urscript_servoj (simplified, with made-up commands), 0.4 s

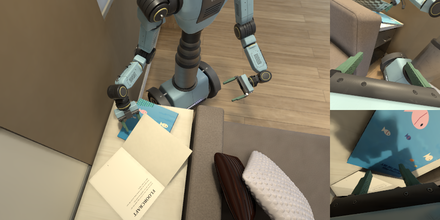R joints -18 -1 61 114 40 -82 -48, 203 -523 632, 53 -6 -84, 12 99 0, 70. L joints 15 12 -21 56 90 -90 73, 325 68 576, -30 -91 -29, -95 28 11, 110. Torso joints 179. Camera 585 -574 1505, -37 24 -90, 58 82 -2
right: servoj([-0.3178, -0.0131, 1.0607, 1.9833, 0.7000, -1.4238, -0.8291])
right: rq_move(93)
left: servoj([0.2569, 0.2152, -0.3649, 0.9846, 1.5628, -1.5753, 1.2730])
left: rq_move(0)
set_torso([0.179])

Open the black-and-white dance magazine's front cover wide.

right: servoj([-0.3207, -0.0715, 1.0534, 1.9566, 0.6777, -1.3430, -0.8404])
left: servoj([0.2571, 0.2150, -0.3649, 0.9837, 1.5628, -1.5754, 1.2727])
